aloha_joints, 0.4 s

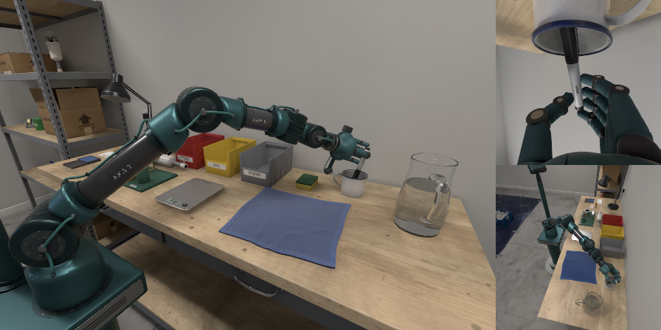R joints 37 50 63 1 -1 -90, 774 -573 154, 73 -57 -37, 61 79 0, 12, tips 0 -16 144, 35 11 146, 12 13 146, -12 14 147, -35 5 144. Camera -130 -651 423, 79 50 -35, 53 -85 -2
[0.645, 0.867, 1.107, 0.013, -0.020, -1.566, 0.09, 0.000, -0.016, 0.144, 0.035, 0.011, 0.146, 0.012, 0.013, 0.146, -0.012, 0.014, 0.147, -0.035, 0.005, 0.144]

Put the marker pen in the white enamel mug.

[0.646, 0.891, 1.137, 0.013, -0.074, -1.566, 0.00, 0.000, -0.007, 0.140, 0.035, 0.007, 0.145, 0.012, 0.009, 0.145, -0.012, 0.007, 0.144, -0.035, 0.005, 0.144]
